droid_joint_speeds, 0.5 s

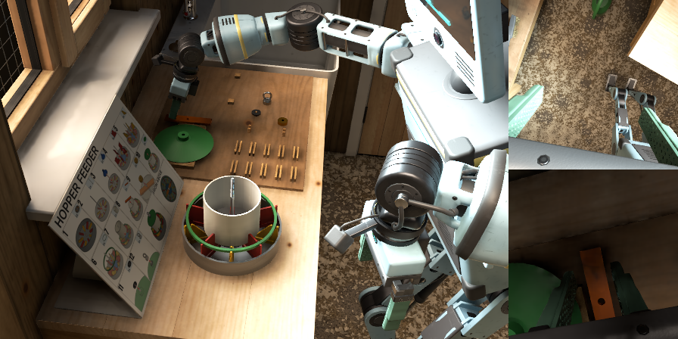R joints 104 52 -102 52 94 -60 -165, 620 -548 51, 25 -6 -97, -26 -97 -1, 40. L joints 17 126 26 110 131 -94 31, 359 376 398, 0 0 -100, 0 -100 0, 110. Torso joints 458. Base. Camera 633 862 1082, -13 -73 -67, -99 15 4

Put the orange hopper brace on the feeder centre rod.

[-0.10, -0.05, 0.03, -0.09, 0.02, 0.07, -0.04, 1.00, 0.00, 0.00, 0.00, 0.00, 0.00, 0.00, 0.00, 0.00, 0.000, 0.000, 0.000, 0.000]
